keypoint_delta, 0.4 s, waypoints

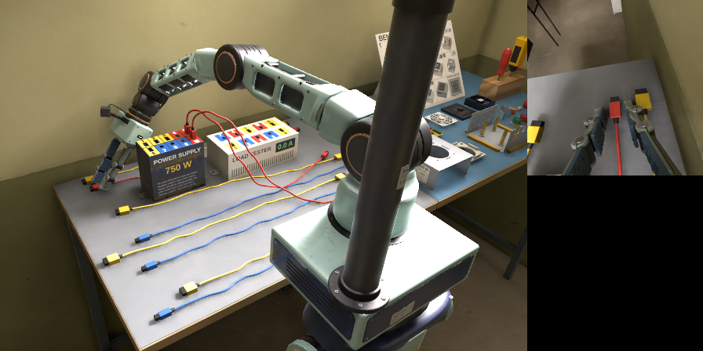R -399 693 995, -48 76 -43, -67 0 74, 29. Base. Camera 717, 2 55 83, 100 -4 0

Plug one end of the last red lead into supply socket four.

R499503500494500508507500493 B499500500
